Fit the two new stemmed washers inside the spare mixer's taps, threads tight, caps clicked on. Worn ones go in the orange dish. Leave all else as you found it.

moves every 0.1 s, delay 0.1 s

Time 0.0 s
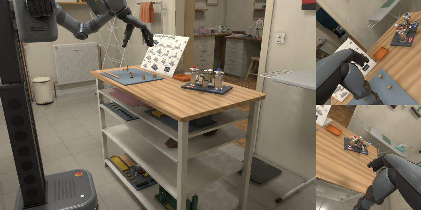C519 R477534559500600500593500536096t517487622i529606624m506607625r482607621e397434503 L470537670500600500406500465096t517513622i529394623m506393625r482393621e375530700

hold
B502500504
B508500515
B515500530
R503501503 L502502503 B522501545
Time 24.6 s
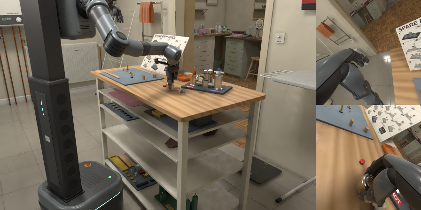C519 R519600623500600500507500600037t516516623i526570625m506569625r486543556e457532539 L423517780500600500453500412096t517513622i529394623m506393625r482393621e340518731

hold
hold
hold
R500501500t501506500i500497500m500497499
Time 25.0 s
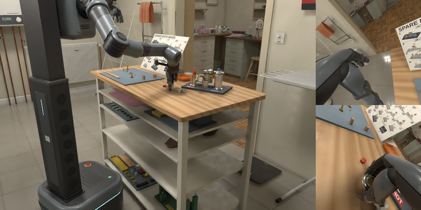C519 R519601623500600500507500600037t516516623i526570624m506569625r486543556e457533539 L423517780500600500453500412096t517513622i529394623m506393625r482393621e340518731

R501502500t500502500i500499500m500499500
Rt500499500i500501500m500501500
Rt500499500m500502500
Rt500499500i500502500m500502500
R500499500t500498500i500503500m500503500
R500491500t500495500i501507500m500507500r500499502
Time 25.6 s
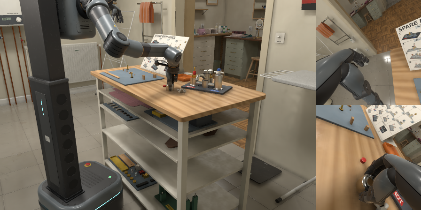C519 R519602623500600500507500600041t516514624i526572625m506571625r486543556e457533539 L423517780500600500453500412096t517513622i529394623m506393625r482393621e340518731

R500482501t501493500i501510500m500512500r500499505
R502473501t501497500r500499506
R508466503t501500500r500499505
R520466508t500502500r500499505
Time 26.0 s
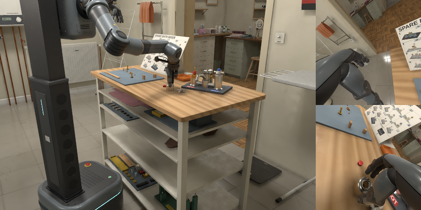C519 R520593623500600500507500600057t517509624i527582625m506582625r487542561e458529538 L423517780500600500453500412096t517513622i529394623m506393625r482393621e340518731

R532470512r500499504
R539474514
R541475515r500500502
R541475515
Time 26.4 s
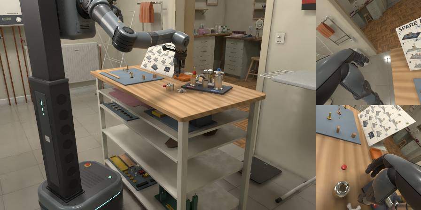C519 R531581627500600499507501600056t517510624i527583625m506583625r487540566e467527543 L423517780500600500453500412096t517513622i529394623m506393625r482393621e340518731

R539475515
R537478514
R534484513
R523497508
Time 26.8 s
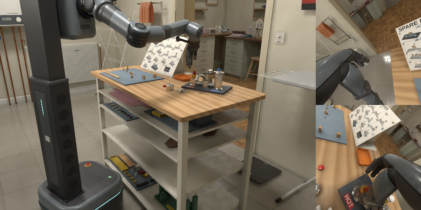C519 R549571634499600499507501600056t517510624i527583625m506583625r487541567e481524555 L423517780500600500453500412096t517513622i529394623m506393625r482393621e340518731

R510509504
R502510501
hold
hold
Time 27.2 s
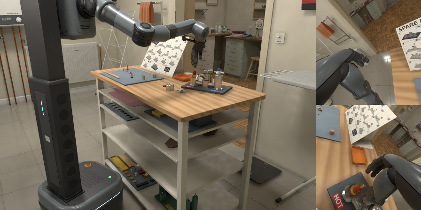C519 R555572636499600499507501600056t517510624i527583625m506583625r487541567e484524560 L423517780500600500453500412096t517513622i529394623m506393625r482393621e340518731

hold
R498506500t500503500i500497500m500497500
R495514502t500505500i500498500m500498500
R488525506t501515499i499492500m500493499r500500498
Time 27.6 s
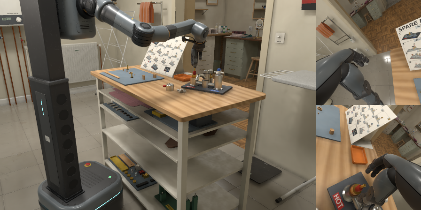C519 R555573636500600500507500600055t517511624i527582625m506583625r487541567e484525560 L423517780500600500453500412096t517513622i529394623m506393625r482393621e340518731

R484533511t500503500i500498500m500498500r500499500
R487530519t500497500i500501500
R495520521m500502500r500500501
R505511509
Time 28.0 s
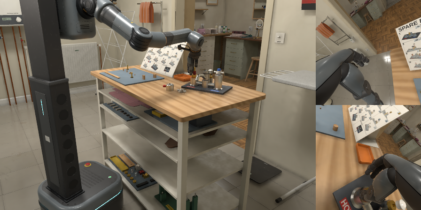C519 R549585641499600500507500600045t517517624i526578625m506579625r487540567e481530562 L423517780500600500453500412096t517513622i529394623m506393625r482393621e340518731

R513503493
R518500488
R523500491t495497500
R525500500t492493500
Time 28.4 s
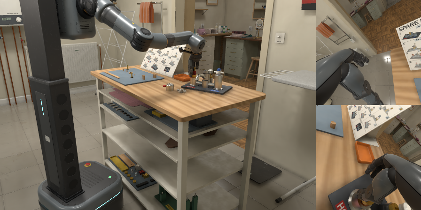C519 R552588642499600500507500600045t525519623i527580625m506580624r487540567e483531566 L422517780501600500453500412096t517513622i529394623m506393625r482393621e340518731

R525500510500500498500t487492500 L505500499
R518500521t481495500
R505501527t479503500 L508501500
R489500521t477511500 L505502502
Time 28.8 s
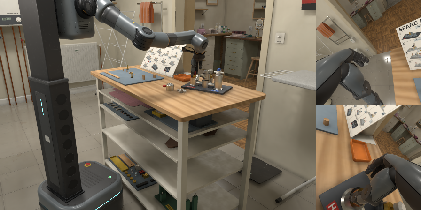C519 R557588645499600499510501599062t534502623i527580625m506580624r487540567e486531572 L422517779501600500452501412096t517513622i529394623m506393625r482393621e340518731

R478500509t478515500 L502504506
R489501490499497500500t483518499 L499504507499499500500
R505500477t488518498
R518500476t491515498 L502498498
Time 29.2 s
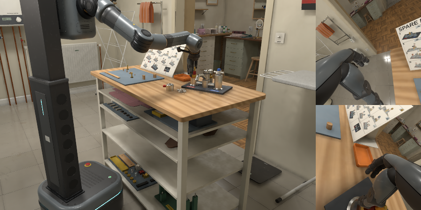C519 R550587648500600499509501600056t514507623i527580625m506580624r487540567e483532567 L422518781501600499453500412096t517513622i529394623m506393625r482393621e339518731

R526501484501499500500t490509498 L506499496
R530501497t487501499 L509501498500501501500
R530502508t482496499 L510502500
R523502519500499498500t477495499 L510501500
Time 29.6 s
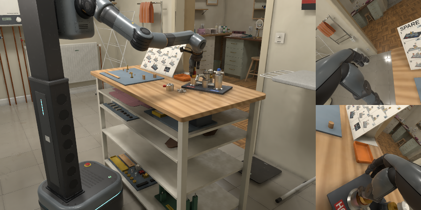C519 R554587643498600500509500600040t527523623i527580625m506580624r487540567e484531569 L420517780501600500453500412096t517513622i529394623m506393625r482393621e339518731

R512502524t473497498
R495502513t473502498
R482501500t476509498e491500478 L506502501
R483501495t489503498 L500501501
